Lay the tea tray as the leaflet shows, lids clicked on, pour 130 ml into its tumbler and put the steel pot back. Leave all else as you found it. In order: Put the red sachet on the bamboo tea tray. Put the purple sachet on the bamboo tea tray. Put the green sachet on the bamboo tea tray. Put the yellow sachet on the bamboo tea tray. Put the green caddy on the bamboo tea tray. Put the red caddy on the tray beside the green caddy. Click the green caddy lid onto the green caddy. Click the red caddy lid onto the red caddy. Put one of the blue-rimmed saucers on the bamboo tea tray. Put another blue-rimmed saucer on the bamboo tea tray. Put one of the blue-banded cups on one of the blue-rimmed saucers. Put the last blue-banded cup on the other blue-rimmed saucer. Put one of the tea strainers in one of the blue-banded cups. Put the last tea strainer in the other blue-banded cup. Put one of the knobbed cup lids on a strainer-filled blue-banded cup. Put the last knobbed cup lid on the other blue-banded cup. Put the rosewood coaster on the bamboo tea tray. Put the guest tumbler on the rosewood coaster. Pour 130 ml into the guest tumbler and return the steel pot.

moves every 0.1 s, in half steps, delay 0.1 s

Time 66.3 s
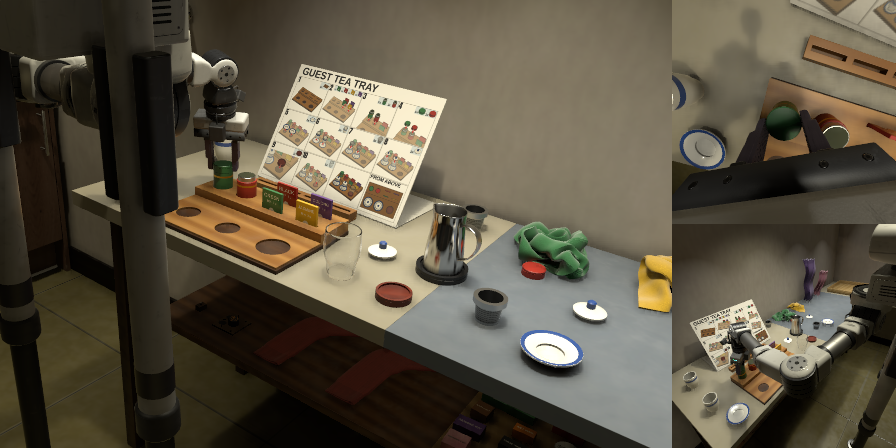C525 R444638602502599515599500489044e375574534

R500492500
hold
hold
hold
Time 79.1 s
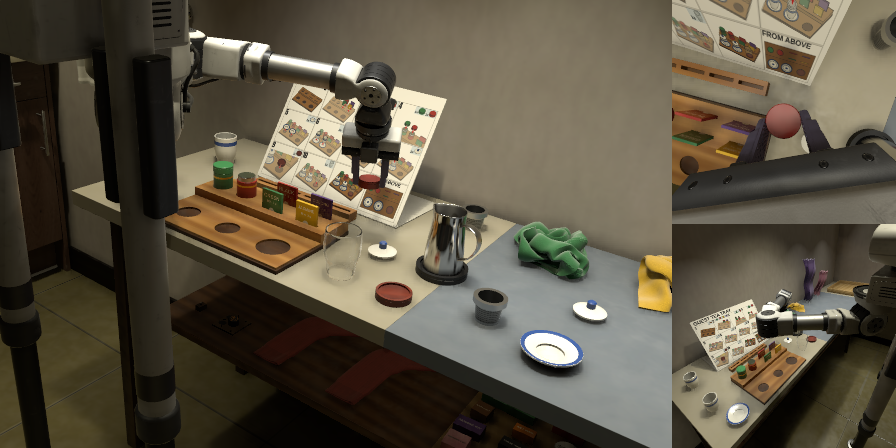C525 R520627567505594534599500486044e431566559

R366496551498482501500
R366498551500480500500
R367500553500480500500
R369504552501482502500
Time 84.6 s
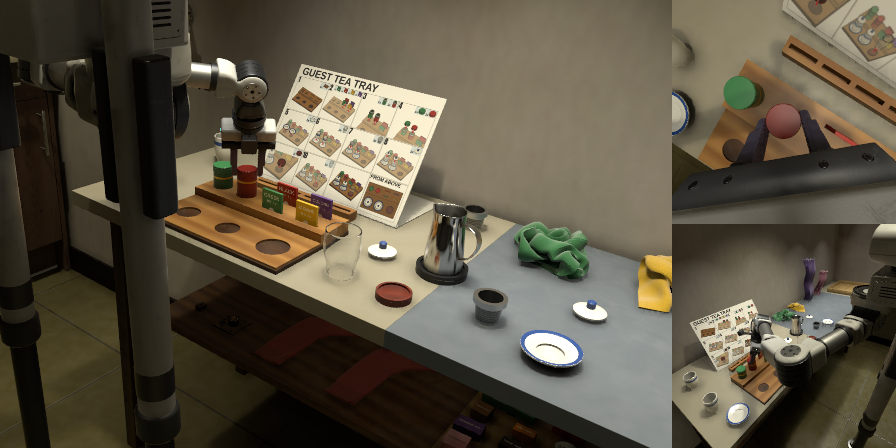C525 R459636591495594533599500515044e379568538

hold
R502488499
R502478499
R502480499
hold
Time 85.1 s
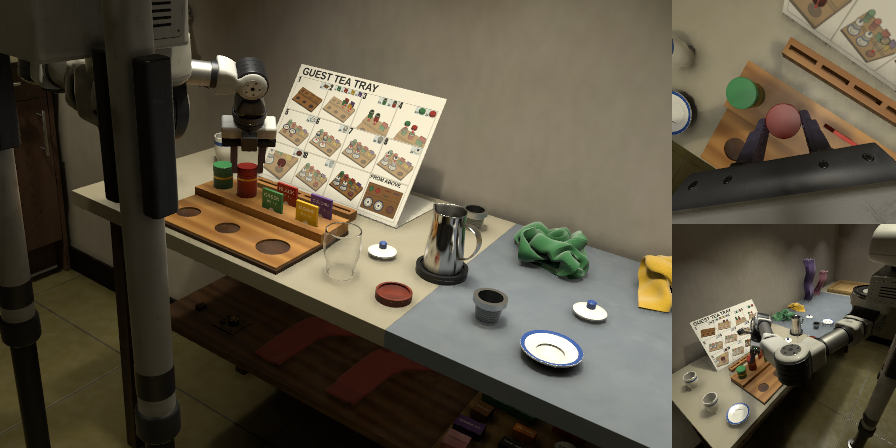C525 R459634591495594533599500515044e379567538

hold
hold
R500508500
R500518500502500499500
R500524500
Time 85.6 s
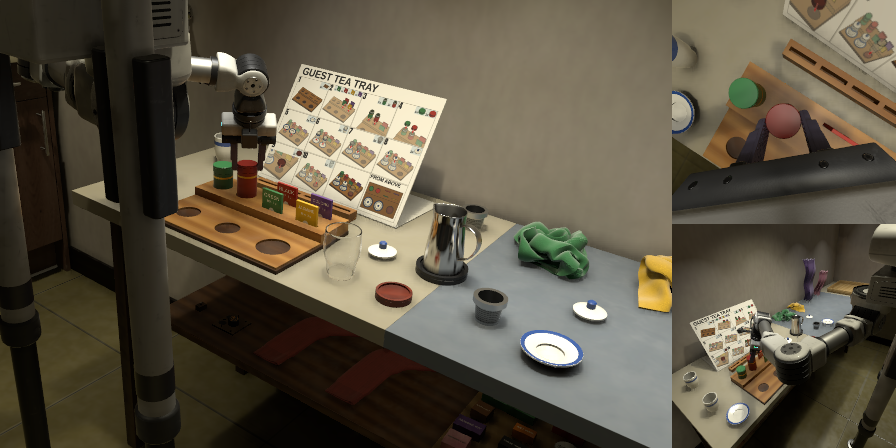C525 R459633591495594533599500515044e379567538

R500524500
R500520500
R501516502
R500516500
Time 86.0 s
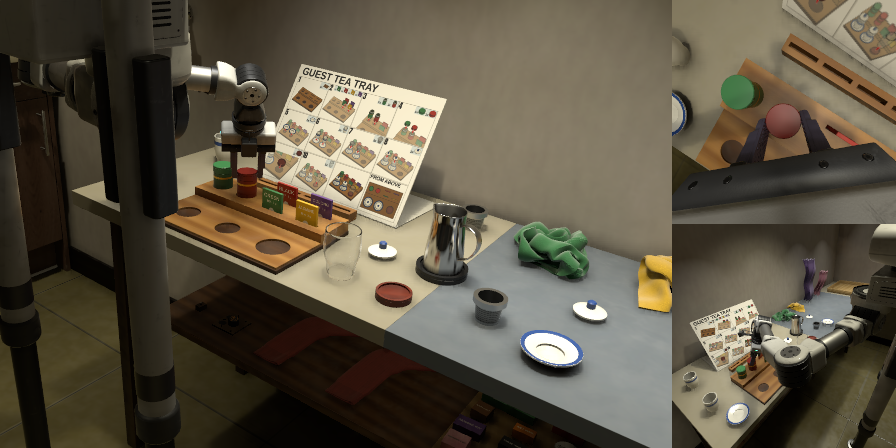C525 R459638591495594534599500515044e379569538

R500516500
R500518500
R500516500
R500508500
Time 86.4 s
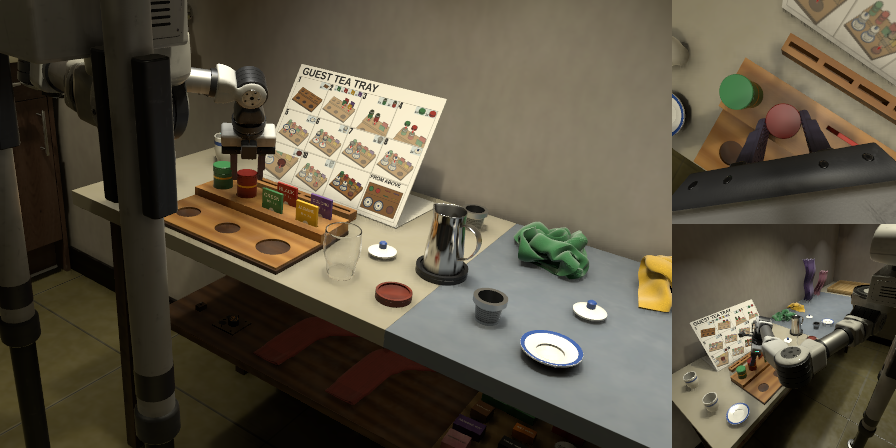C525 R459638591495594535599500515044e379570538

R500498500
R500490500
R500482500
R500482500
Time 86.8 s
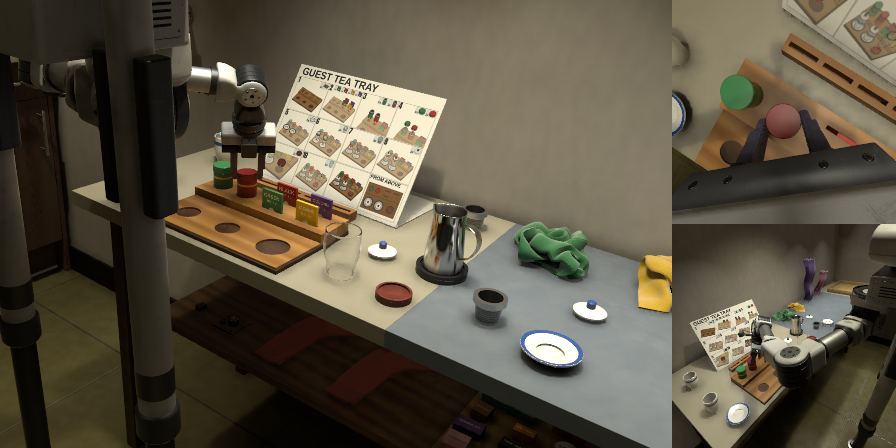C525 R459638591495594534599500515044e379569538

hold
hold
hold
R502488499
R502478499
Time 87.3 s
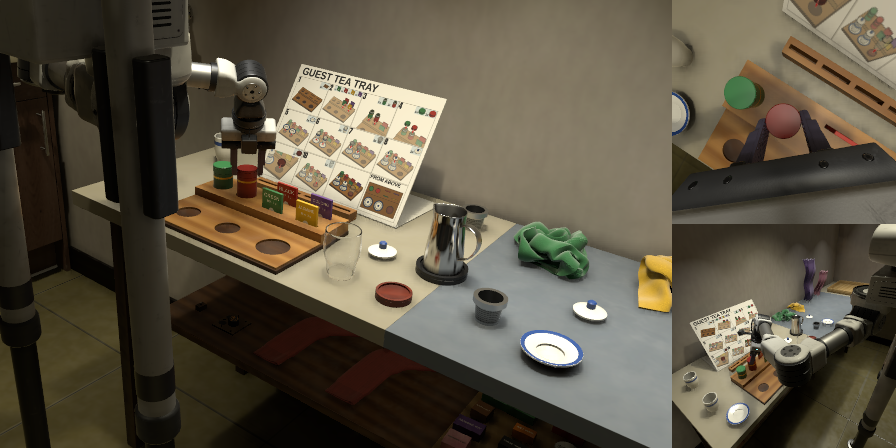C525 R459636591495594534599500515044e379568538

R502480499
hold
hold
hold
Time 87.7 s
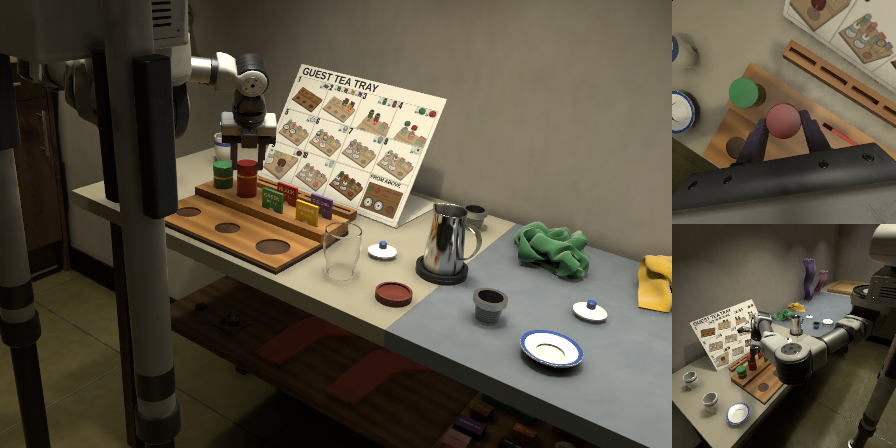C525 R459633591495594534599500515044e378566538

R500502500
R500506500
R500510500
R500512500
R500510500
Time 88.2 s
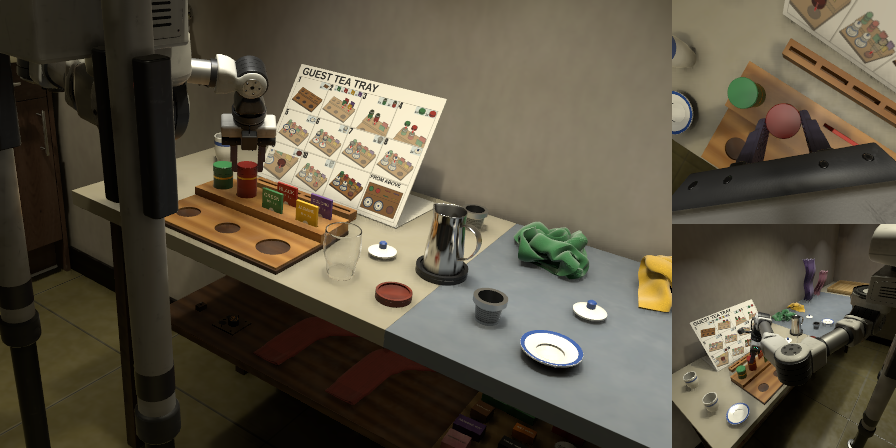C525 R459634591495594534599500515044e378567538

hold
hold
hold
R500508500
R500518500
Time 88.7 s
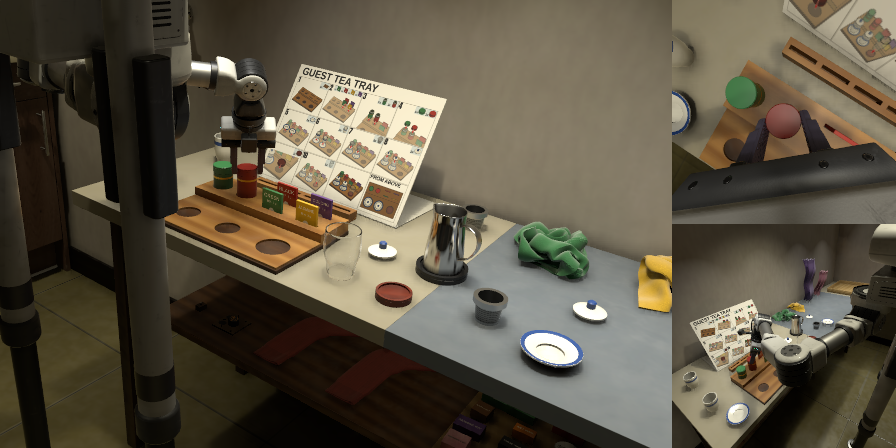C525 R459635591495594534599500515044e378568538

R500520500
R500514500
R500506500
hold
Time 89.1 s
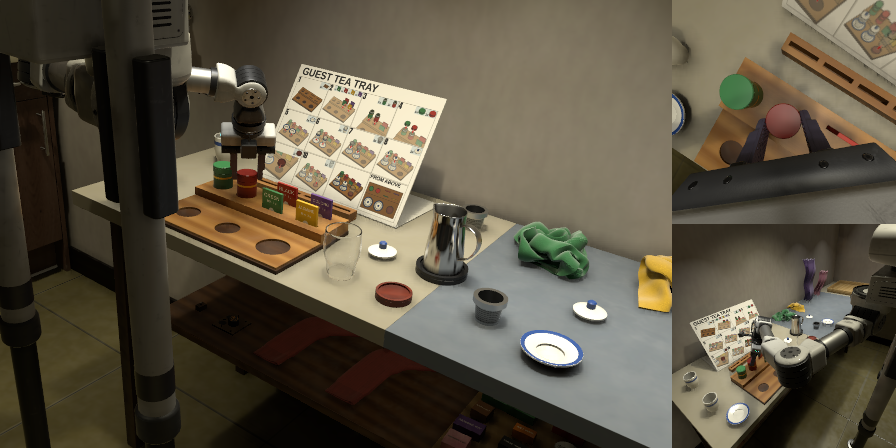C525 R459638591495594534599500515044e379569538

hold
R500502500500500500540
R500502500500500500540
R500502500500500500540
R500502500499500498540
R500502500499500498540
R500500500500500500540
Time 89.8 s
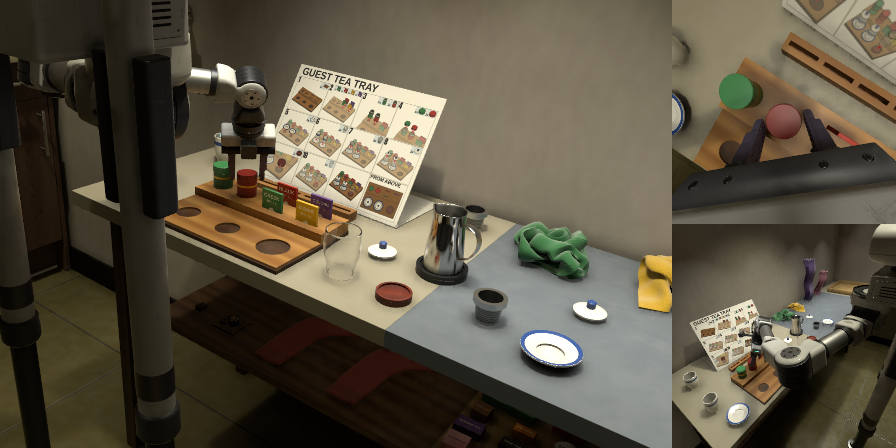C525 R459639591495594534599499515060e378570538

R500500500500500500536
hold
hold
hold
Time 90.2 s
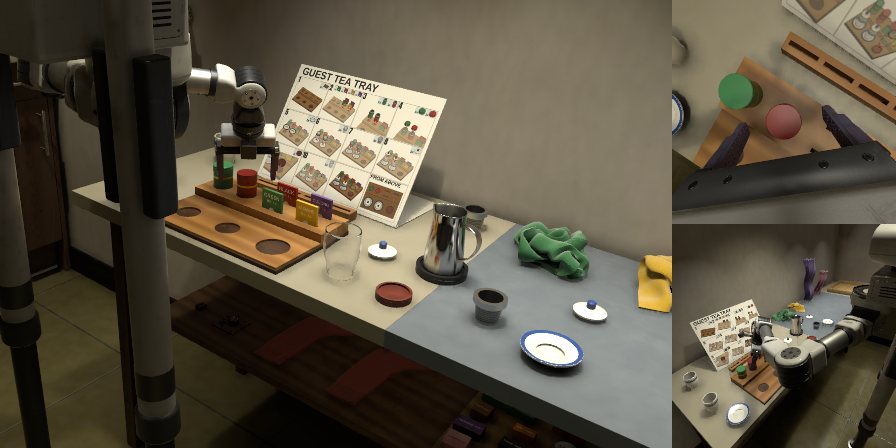C525 R459639591496594534599499515108e378570538

R500490500
R500476500
R488462501498500501500
R465452503494500499500
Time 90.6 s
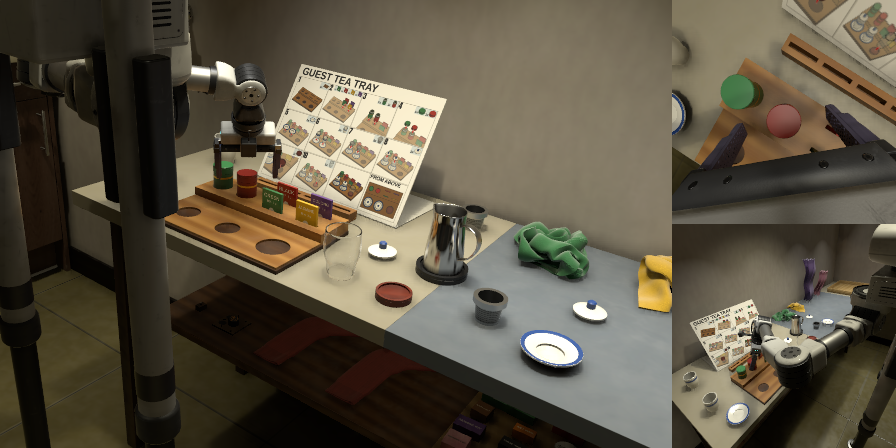C525 R459637591496594534599499515110e378569538

R429460505489500498500
R393476507483500497500
R370496509479500498500
R364510511478500497500
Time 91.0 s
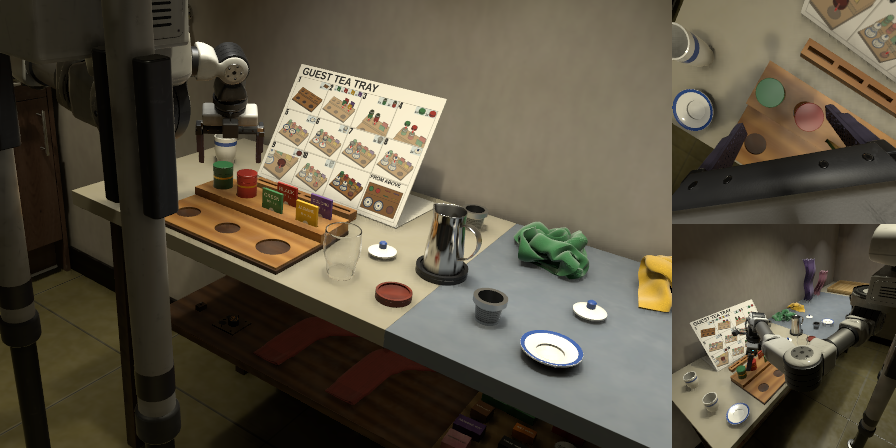C525 R446629592496596527599499515110e371564531

R366524509478500497500
R367532508478500497500
R370542509479500498500
R374552508479500498500
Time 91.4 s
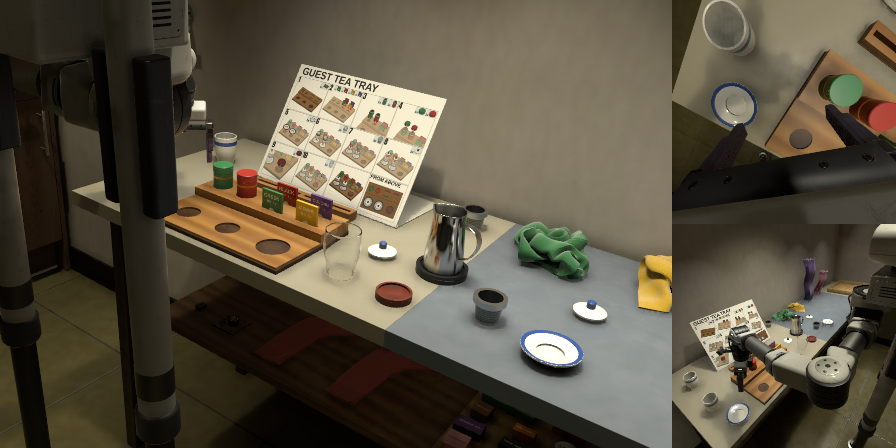C525 R419633594499599512599499515110e361566519

R398560506483500497500
R429560505489500498500
R465546503
R487524502498500501500
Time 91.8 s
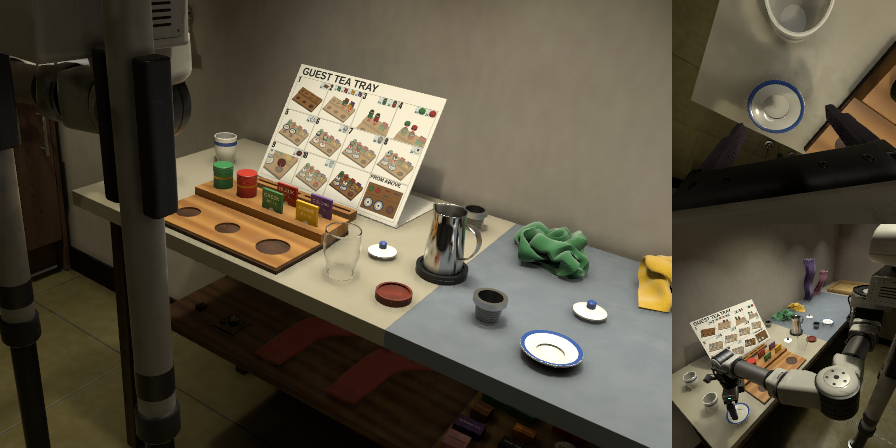C525 R398644595501600500599499515110e359571515

R497506500
hold
hold
R500516500
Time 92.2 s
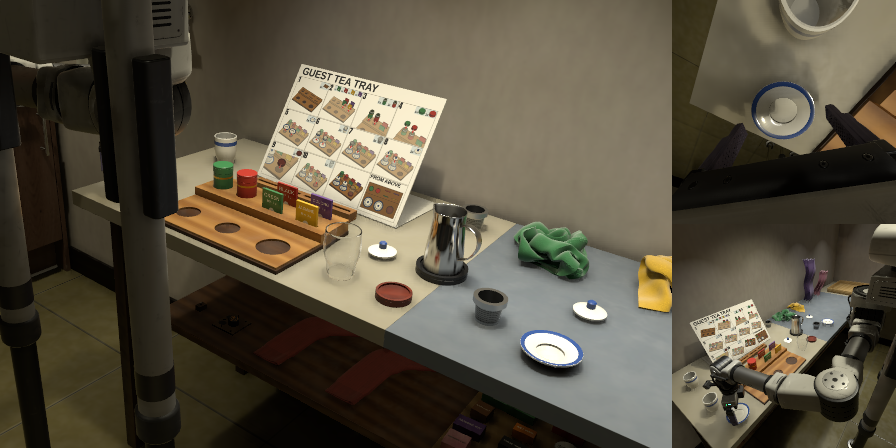C525 R397647595501600499599499515110e359572515

R500534500
R500542500e505526504
R500534500e505522504
R500520500e503516500
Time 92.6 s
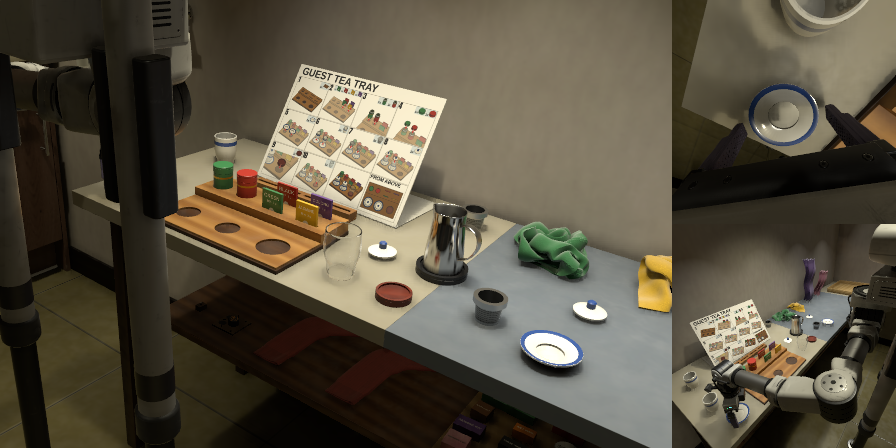C525 R397653595501600499599500515110e359575515

hold
R500502500
hold
hold
R500500500500500500460
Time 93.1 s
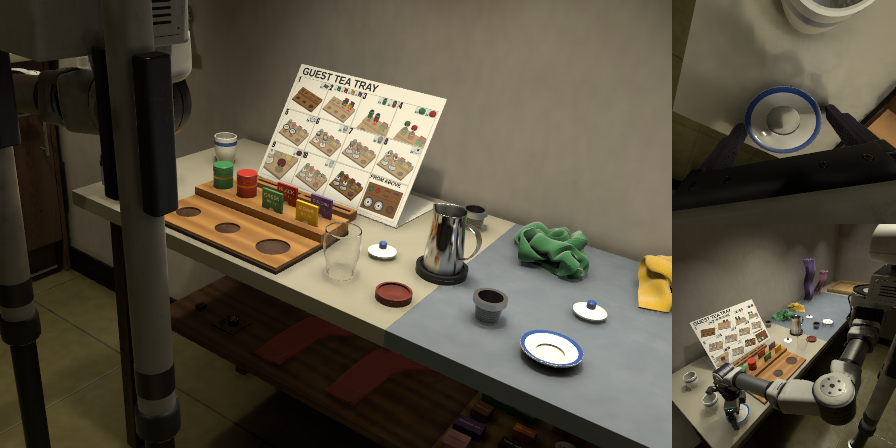C525 R397655595501600499599500515110e360577515

R500500500498500501460
R500500500498500501460
R500500500500500500460
R500500500500500500460
R500500500500500500490
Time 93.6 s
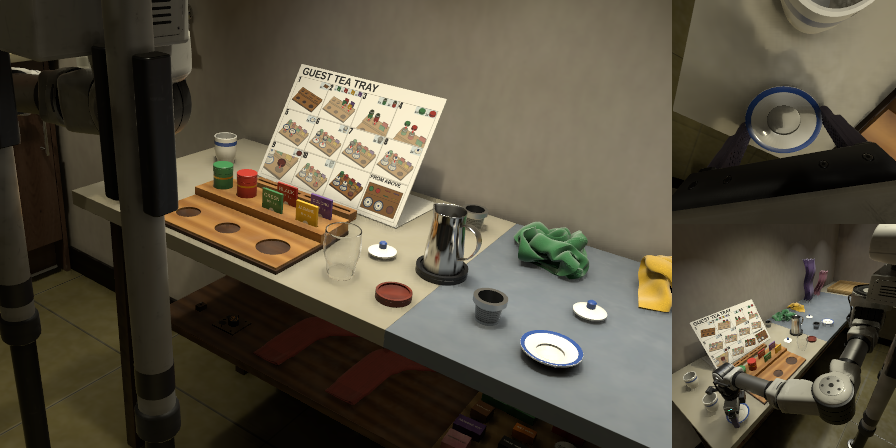C525 R397655595500600499599500515094e360577515

R508488494500500500490
R525468484500500500490
R554454465
R589456445
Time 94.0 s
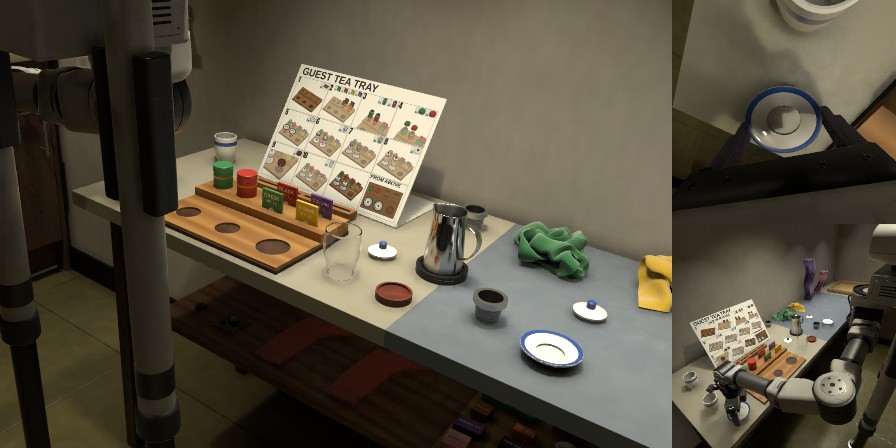C525 R399653594500600499599500515094e359575515

R611468428
R621480421
R607498429e512512516
R583516447e512522516
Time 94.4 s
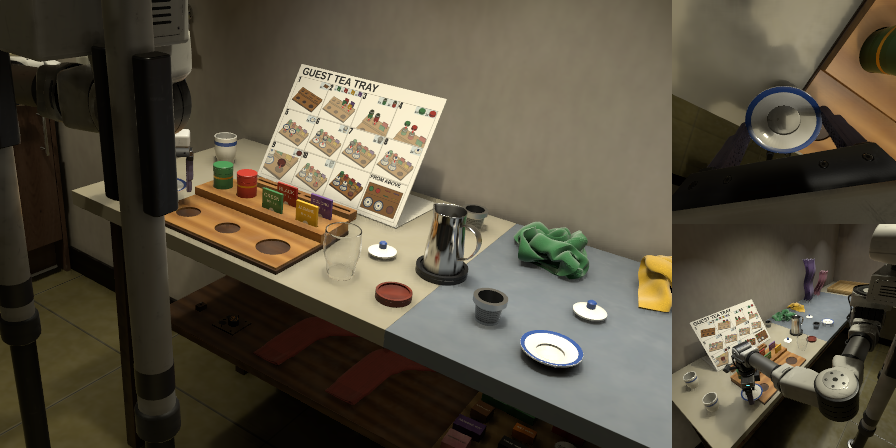C525 R419646581500600499599500515094e359571515

R549524469e508520511
R522516486
hold
hold
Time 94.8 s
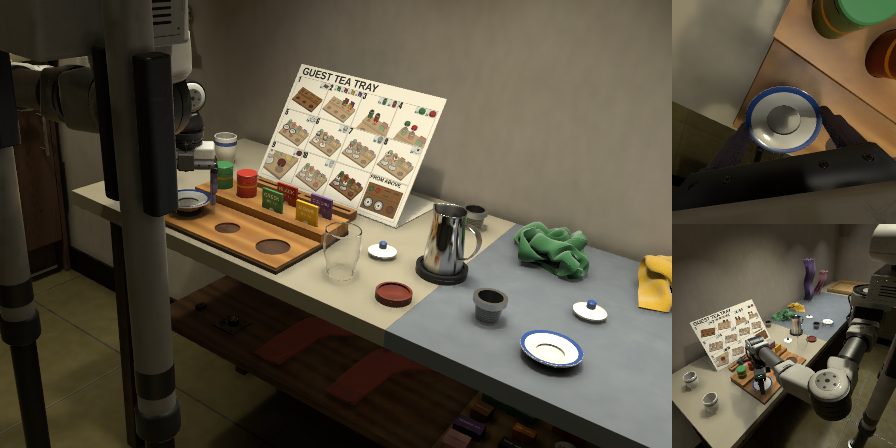C525 R430649573500600499599500515094e361575518

hold
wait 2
R500506500
R500514500
R500520500
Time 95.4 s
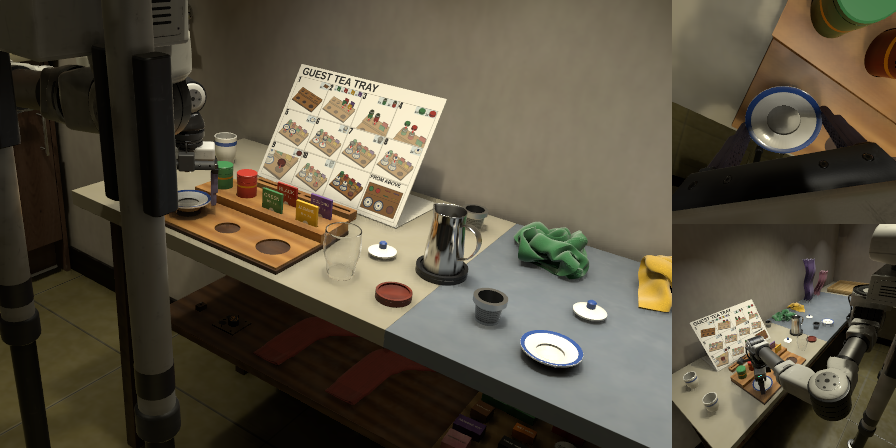C525 R430649573500600499599500515094e361575518

R500520500
R500514500
hold
hold
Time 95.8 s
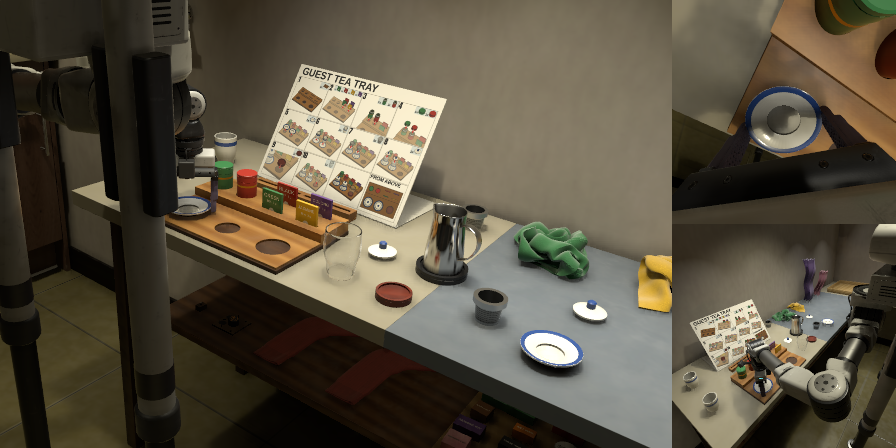C525 R430653573500600499599500515094e361577518

R500502500500500500516
hold
hold
hold
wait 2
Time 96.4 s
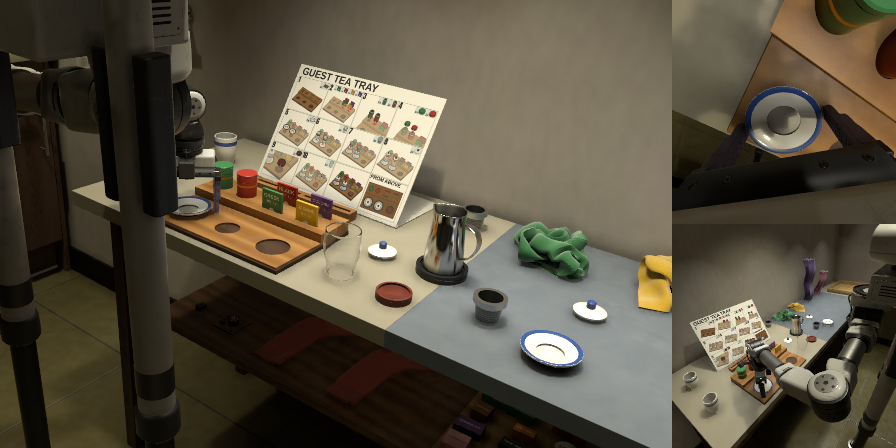C525 R430653573500600499599500515110e361577518

R500492500
R500478500
R511456492
R530430480
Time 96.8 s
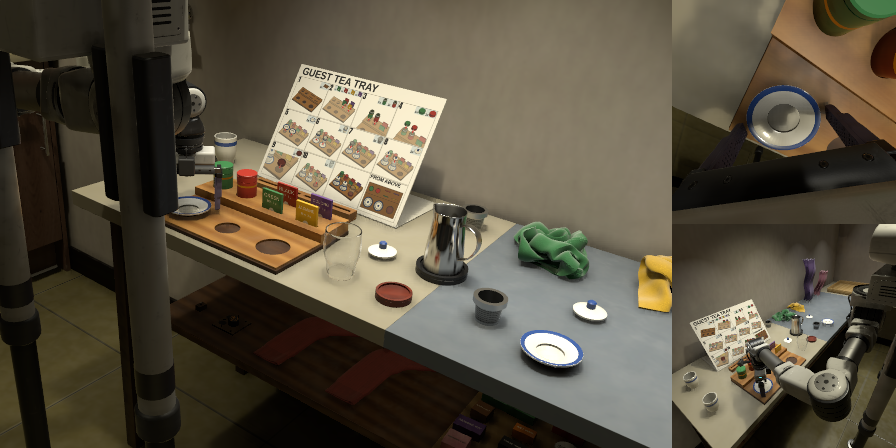C525 R430650573500600499599500515110e361576518

R559420462500502500500
R586428444500504500500
R605446430500506500500e537486550
R615458423500506500500
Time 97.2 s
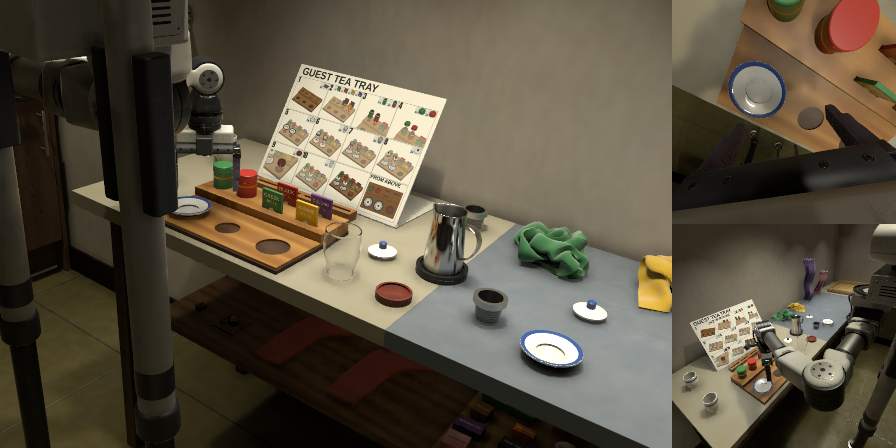C525 R444635565500600499599500514110e363569521

R618468421499506498500
R618476421499506498500
R618482421500506500500
R620486420500506500500
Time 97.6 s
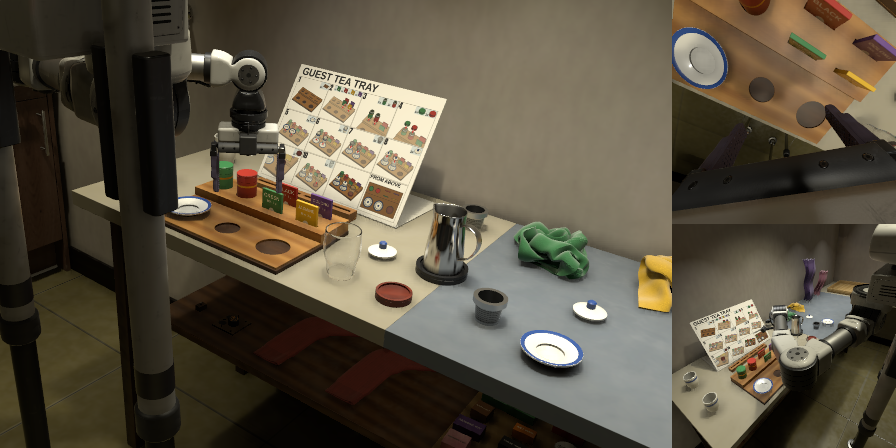C525 R467629549500600500600500509110e375567535

R621488421497506500500e621504580
R621492421497506500500e638508573
R621494421500506500500e646508564
R620496420502506499500
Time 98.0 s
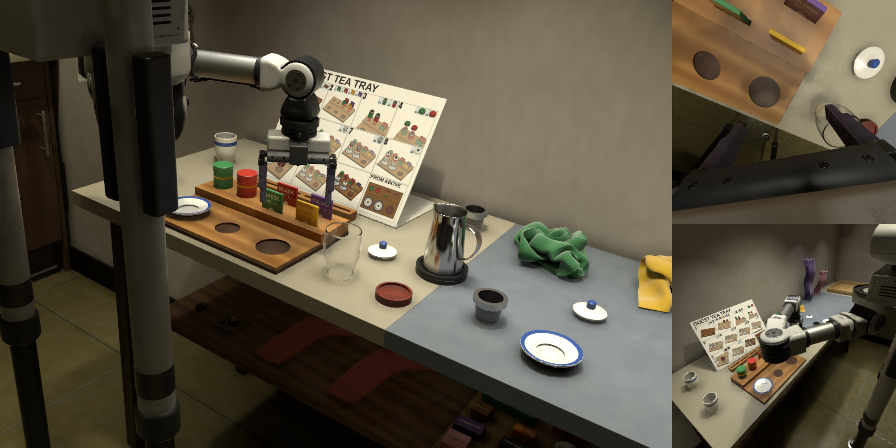C525 R491627533499600499600501505110e399567551

R620500420
R621500421499504498500
R620504420499506498500
R620504420499508498500e656506492
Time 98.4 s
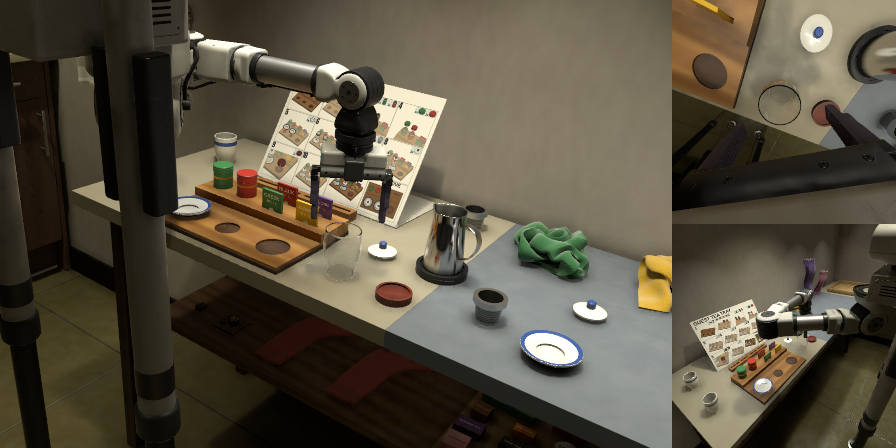C525 R515627517499600499600501502110e431567559

R620508420e651512479
R621508421500506500500e647514467
R621512421500506500500e644506453
R621516421500506497500e633510444
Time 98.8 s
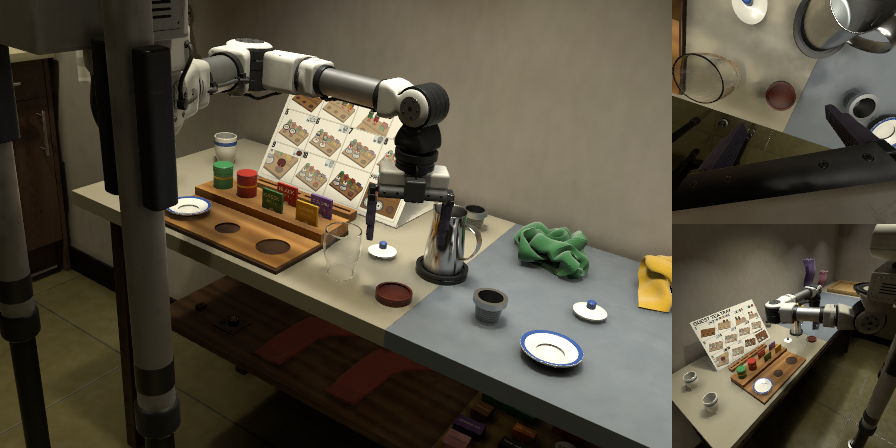C525 R539628501499600500600501498110e463568555

R622516423500506497500
R619518422499506498500
R619524422499506498500
R619528425500506497500
